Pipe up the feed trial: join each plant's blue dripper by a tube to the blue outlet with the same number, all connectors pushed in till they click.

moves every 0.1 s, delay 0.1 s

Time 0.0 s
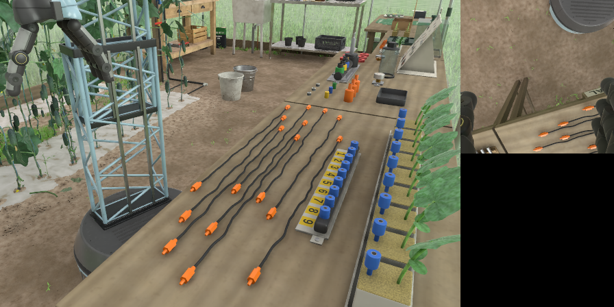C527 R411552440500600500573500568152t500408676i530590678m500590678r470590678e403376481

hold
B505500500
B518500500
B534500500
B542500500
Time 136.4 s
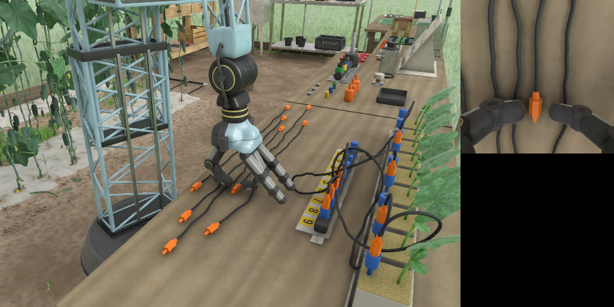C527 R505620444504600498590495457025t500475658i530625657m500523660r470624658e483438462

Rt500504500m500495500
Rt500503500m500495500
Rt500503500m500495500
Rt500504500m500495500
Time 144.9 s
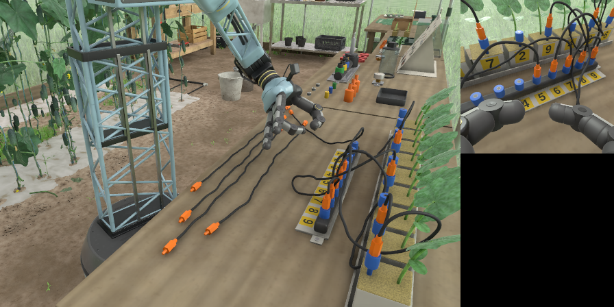C527 R552594475550552431419499441027t500473658i530623659m500524660r470624657e472485449

R502492552519501521500
R507497562517502521500e525499510
R508498564516503521500i500503497
R507500566516506519500
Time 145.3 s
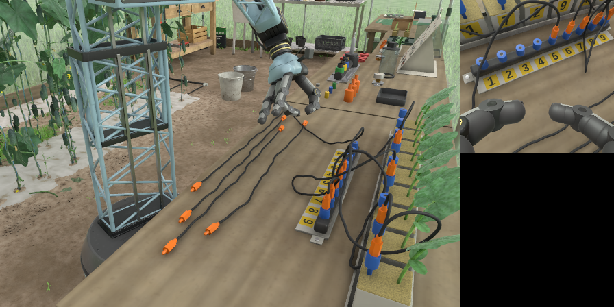C527 R552591497530579447419491442027t500474658i530623659m500524660r470624657e475475450

R508500569516509517500e542516521
R508501570515511515500e540527524
R507501569514513512500
R506501569513515509500
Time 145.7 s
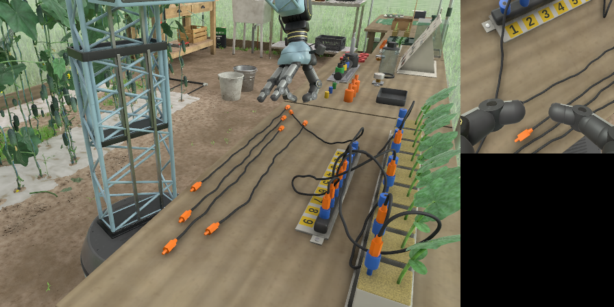C527 R554591524504593462415483450027t500474658i530622659m500524660r470624657e492482459

R506501569513517506500e530532525
R506501568513519503500e523535522
R505501568513520500500e518535520
R505504567513520497500e514534519
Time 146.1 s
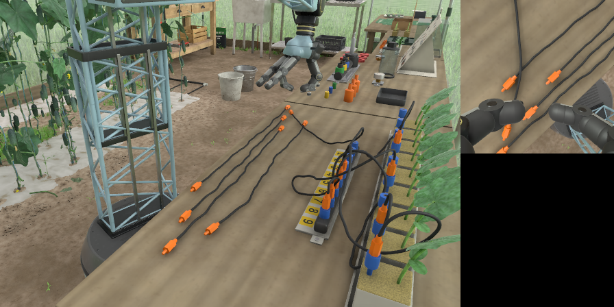C527 R556592553490597480406484470027t500474658i530622659m500524660r470624657e504495469

R505510566513520494500e509537517
R504523552511517494500e504538515
R502535534507511496500e500536512
R501538517504506498500e497530508
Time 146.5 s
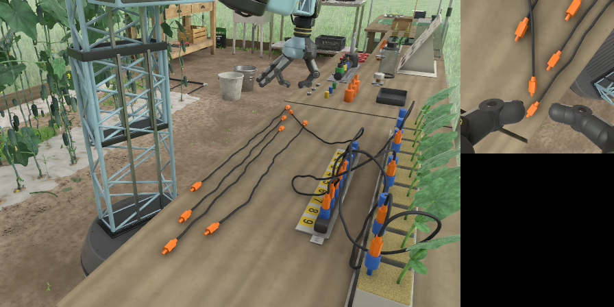C527 R557598577493600497400493493027t500474658i530622659m500524660r470624657e510509477

R500533507e495522504
R500521501
R499509500
hold
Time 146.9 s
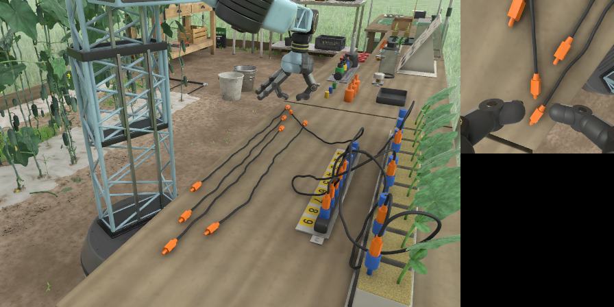C527 R557610581494600500400494496027t500474658i530622659m500524660r470624657e509518480

R500500499
hold
R500503498
R500508497
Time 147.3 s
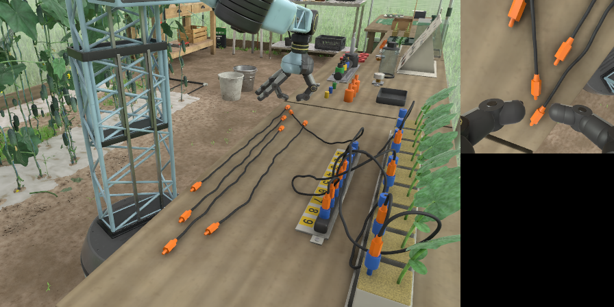C527 R557610580494600500400494496027t500474658i530622659m500524660r470624657e509518480

R499513495
R499516494
R499516495
R499515497500500499500
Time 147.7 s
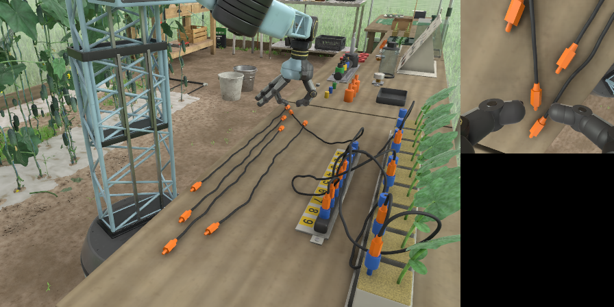C527 R557616578494600500400494496027t500474658i530622659m500524660r470624657e507520480

R499512498e496509500
R499509499i500502498
R500507500t500504500m500496500
R500505500t500505500m500495500
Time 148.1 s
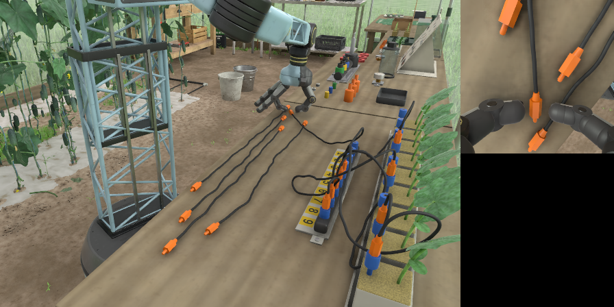C527 R557621577495600500400495496026t500474658i530622660m500524660r470624657e506523480

R500503500i500503497m500495500
R500501500t500504500m500495500
Rt500503500m500495500
Rt500503500m500495500
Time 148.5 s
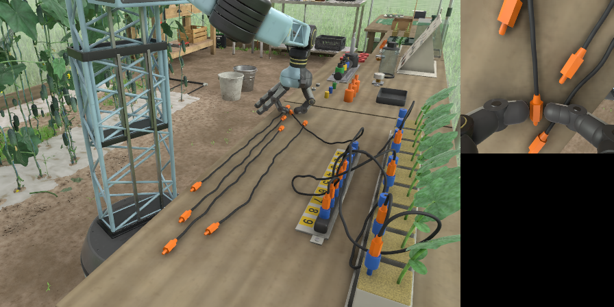C527 R557622578495600500400495496015t500479658i530621660m500517660r470624657e506524480

Rt500504500m500495500
Rt500504500m500495500
Rt500504500m500495500
Rt500502498i500503497m500495497r500499501
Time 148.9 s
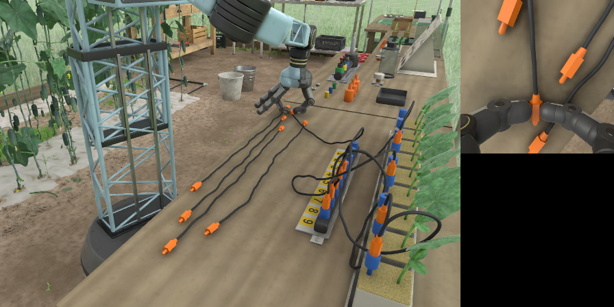C527 R557622578495600500400495496007t500482659i530621660m500513661r470624657e506524480

Ri500502498r500497502
Rt500504498i500501499m500494497r500497503
Ri500501499m500493497r500496503
R500498500t500505498i500501499r500495504
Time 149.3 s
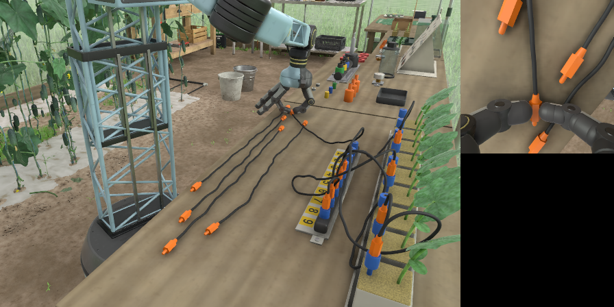C527 R557622578495600500400495496006t500482658i530619662m500512660r470622659e506524480

R500497500i500501499m500491495r500498502
R500495500
R500491500t500506497i500502499m500490494r500504497
R500487500
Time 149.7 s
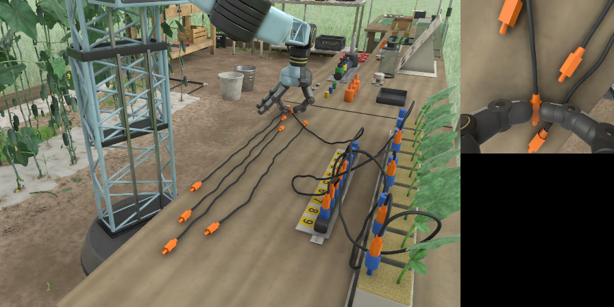C527 R557620578495600500400495496006t500483658i530617664m500512661r470618663e506523480

R500481500t500507496i500501499m500488493
R499475500i500499501r500499500e501489496
R499465500t500508496i500497502m500487492e501484494
R500455499e502478493
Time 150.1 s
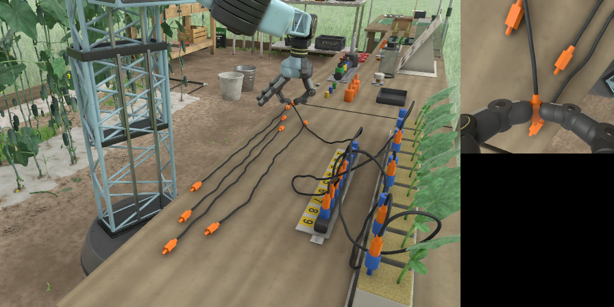C527 R557611578495600500400495496006t500483658i530618663m500512661r470617663e506519478

R502445498499499500500i500499501m500485491r500494504e505470493
R503439495498499500500t500509495i500497502e507465495
R510441487493497498500m500484490r500494504e511456497
R519449476488494495500t500510495i500499501m500483490r500496503e514451502
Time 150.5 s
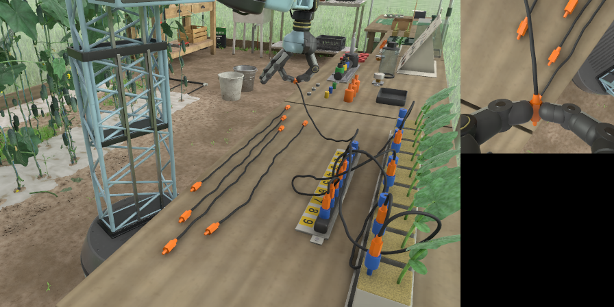C527 R558588576497600498400496495005t500483658i530614666m500512661r470612667e508508475

R529466466482492492500i500497502m500482489e517452508
R535484459478491490500t500511494i500498501m500482488r500498502e517457511
R537495455475490489500i500499500m500481488r500498501e518462515
R538498453474490489500i500498501m500480487r500498501e517466515
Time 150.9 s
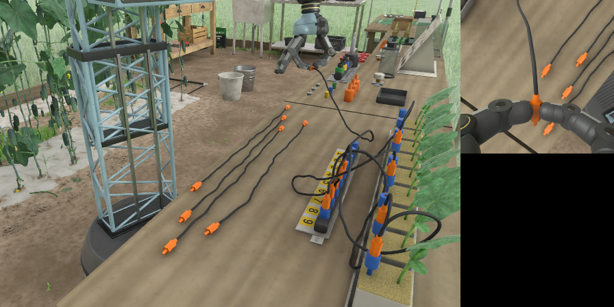C527 R570576561510596472402506483005t500483658i530611668m500512661r470609669e514489477

R538499453475489489500t500512493i500496503r500498501e514472515
R538499453475489488500i500495503m500479486r500498501e513474515
R538500452475489488500e512479515
R538500453474489488500t500513493m500478485r500498501e512484515
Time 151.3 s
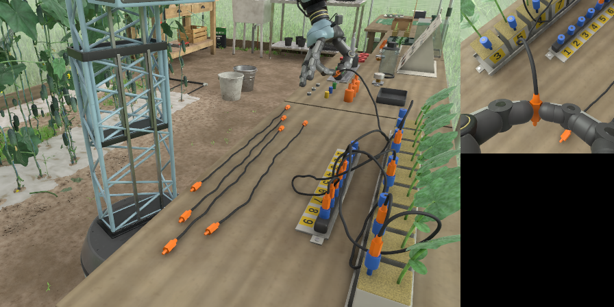C527 R587575541531578445407512465005t500483658i530607670m500512661r470606670e519476483

R538501452474490488500t500514492i500498501m500477484r500498501
R538500451475489488500
R537500451475489488500i500497501m500476483r500498501
R537500450475489488500t500515491i500497501m500475482r500498501
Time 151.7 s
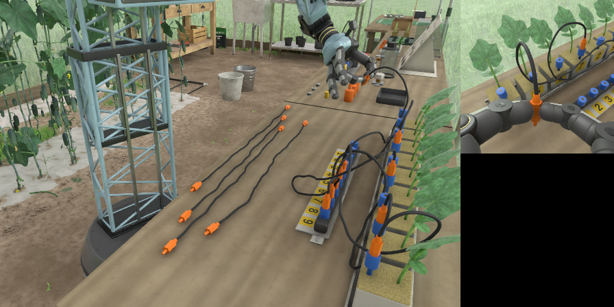C527 R603574521551548429416511447005t500483658i530605671m500512661r470604671e524471489

R537503451475489488500
R537507452475489488500i500499501m500474481r500498501
R529515461480491490500
R519525475487494494500t500516490i500498501m500473479r500497502
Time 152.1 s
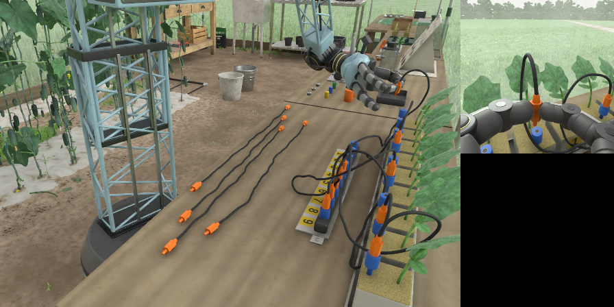C527 R619575501567513427426503433005t500483658i530602672m500512661r470602672e529474495

R508529488494497497500
R502526496t500517489i500497501m500471478r500497502
R500517499
Rt500518489i500498501m500470477r500498501
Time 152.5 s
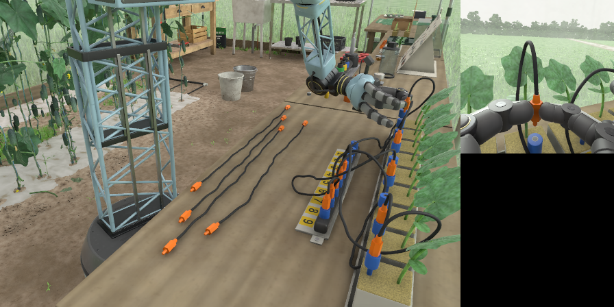C527 R623585497570504428428501430005t500483658i530599674m500512661r470599674e531485499

hold
Ri500498502m500469476r500498501
hold
Rt500519488i500497501m500468475r500497501
R499502500
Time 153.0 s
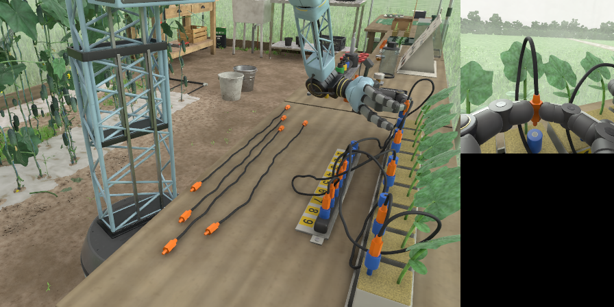C527 R623586497570505429428501430005t500483658i530597675m500512661r470597675e531487499

R499504501
R499506501
R499505501
R499505500
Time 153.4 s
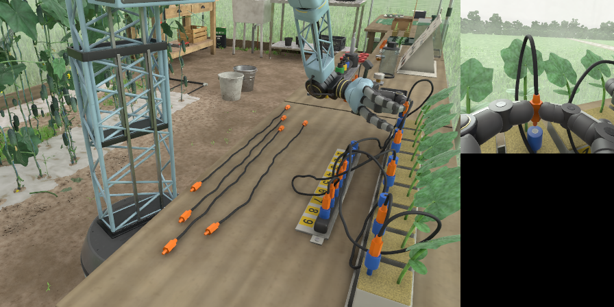C527 R623587497570505429428501430005t500484658i530595676m500512661r470595676e531488499

R500505500
R500506500
R500508500
R500510500
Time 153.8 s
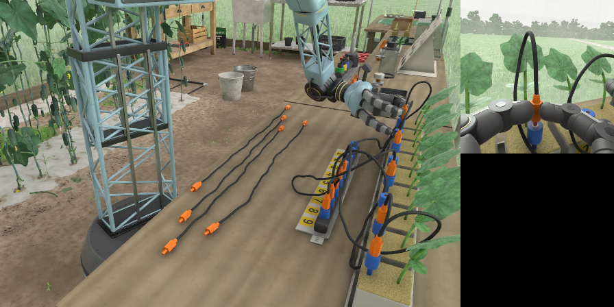C527 R622589497570505428428501430005t500484658i530595676m500512661r470595676e531490500

R500513500
R500515500
R499517500t500519487i500500501m500469476
R500517500
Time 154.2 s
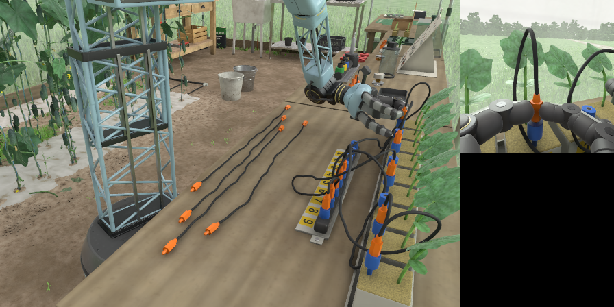C527 R622591497570504428428501430005t500484658i530595676m500512661r470595676e531492501

R500514499
hold
hold
R500507500t500510494m500482489
R500501500t500500501m500499500
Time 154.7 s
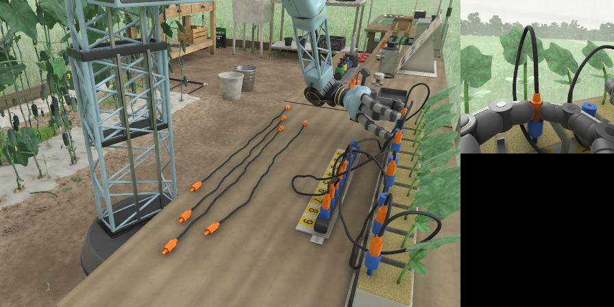C527 R622592497570504428428501430005t500484658i530595677m500512661r470595676e531493501

R500500500t500499500m500500501
Rm500501500
R501500499t500499500
R500499500t500498500m500501500
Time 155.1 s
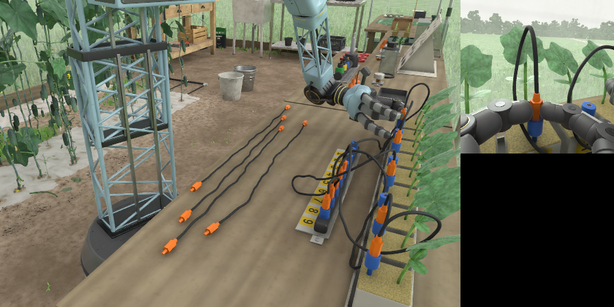C527 R622592497570505429428501430007t500483658i530595677m500513661r470595676e531492500

R492494508t500494500i500502499m500505500r500502499
R483488517501500501500t500491499i500516491m500511499r500515492
R472484529506500506500t500491500i500520488m500511499r500517491
R465481536512500512500t500495500i500520487m500506499r500516490
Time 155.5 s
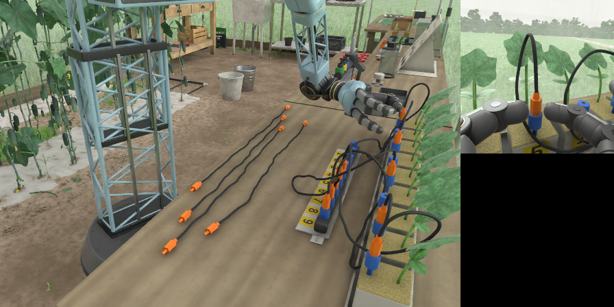C527 R618589502570507429429501430020t500476658i530604672m500520660r470603672e531490500

R460479541517500516500t500499500i500515489m500502500r500515489
R457479541519499519500i500510492r500513490
R453483526517496521500i500506495
R449488505513492521500e464450464
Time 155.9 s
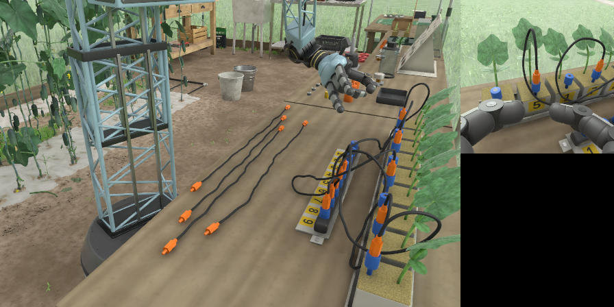C527 R601582518565539435430500429027t500474657i530622659m500524660r470622659e526472492

R449495478507487519500i500502498e455452460
R453501460502483517500r500501499e449454460
R455505450500482515500
R456505448499482515500
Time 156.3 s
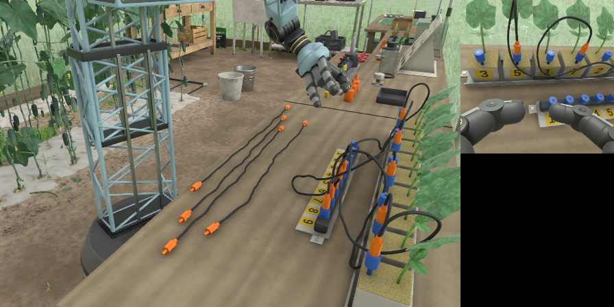C527 R581581509563560451446489417027t500474657i530624657m500524660r470624657e510453477

R456505448499482514500
R457505449499482514500
R457505448499482514500
R458504448499482514500
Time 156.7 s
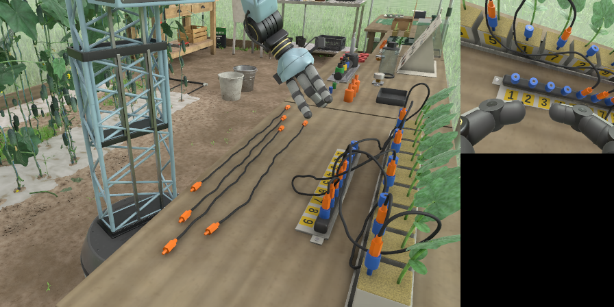C527 R563583488562571465472478406027t500474657i530624657m500524660r470624657e489436467

R458504449499483514500
R459504449499483514500
R459505450499482514500
R459505450499482514500
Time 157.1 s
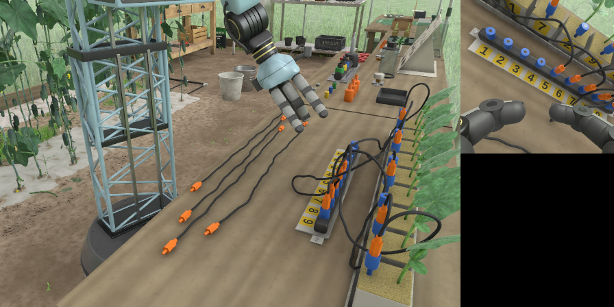C527 R545585467554581478501473404027t500474657i530624657m500524660r470624657e471423463

R459505450499482514500
R459505450499483514500
R458505450499483514500
R459505450499483514500
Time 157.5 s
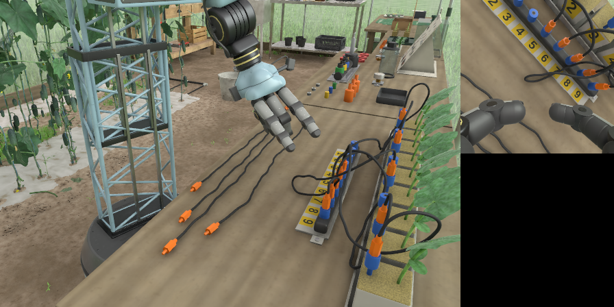C527 R528588446541591489531475408027t500474657i530624657m500524660r470624657e459418461

R459505450498482514500
R460505451498482514500
R460505451498483514500
R460507451499483513500
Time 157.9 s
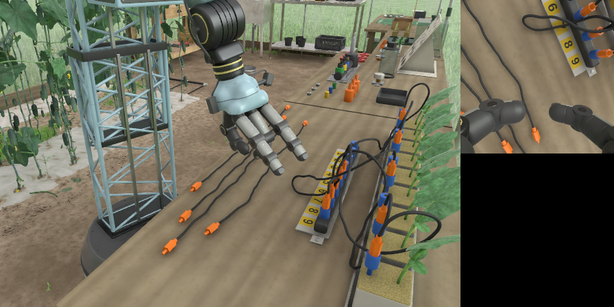C527 R510590425525597495558482421027t500474657i530624657m500524660r470624657e451420458

R462513453499483513500
R464521456498485512500
R474531468498489509500
R484537480498493506500
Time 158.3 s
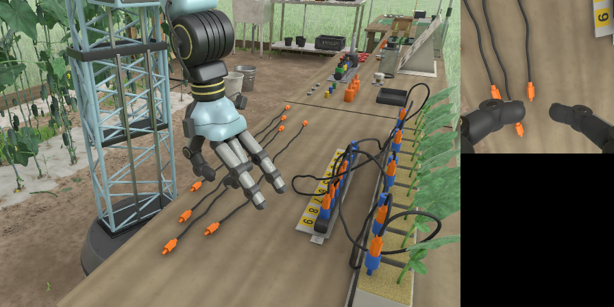C527 R494597406508600498577492437027t500474657i530624657m500524660r470624657e447428453

R493535492499496503500
R499528498
R501516501
hold
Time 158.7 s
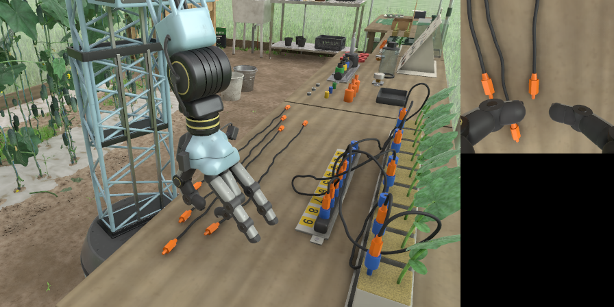C527 R491610402505600498581495441027t500474657i530624657m500524660r470624657e450440449

hold
hold
R502507503
R504514505499500501500
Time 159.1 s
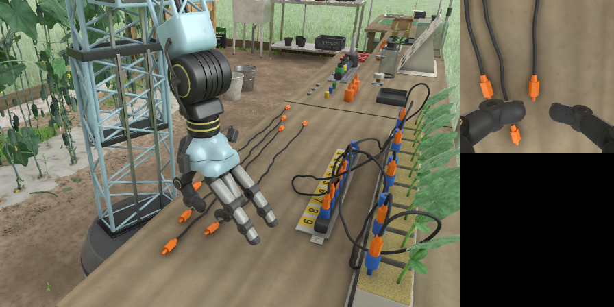C527 R491610403505600497581495441027t500474657i530624657m500524660r470624657e451441449

R505519507
R505518506
R502516504
R500513502t500501500m500498500
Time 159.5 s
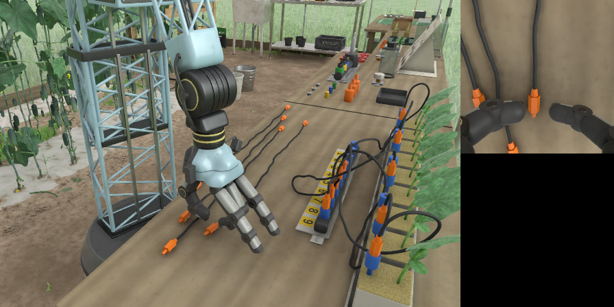C527 R493618405504600497581495441027t500474657i530624657m500524660r470624657e455446448

R500510501t500505500m500495500
R500506500m500495500
R500503500m500495500
Rt500503500m500495500
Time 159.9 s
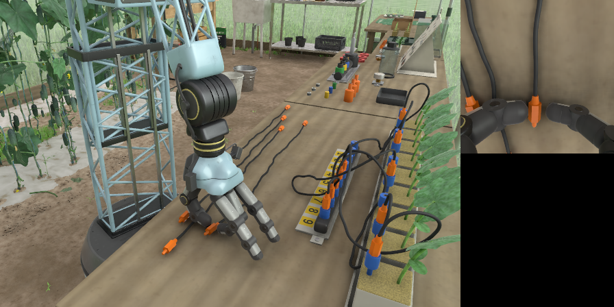C527 R493622405504600497581495441018t500478657i530624657m500520660r470624657e457449448

Rt500503500m500495500
Rt500503500m500495500
Rt500504500m500495500
Rt500504500m500495500
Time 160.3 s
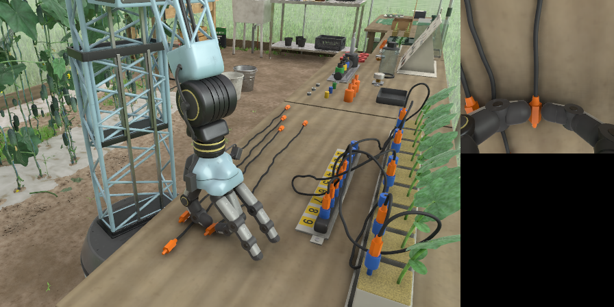C527 R493622405504600497581495441010t500481658i530624657m500514660r470624657e457450448

Rt500499500m500498500
Rt500502498i500498502m500495497r500498502
Rt500503498i500497503m500494497r500496504
Rt500504498i500496503r500495504
R500498501i500495504
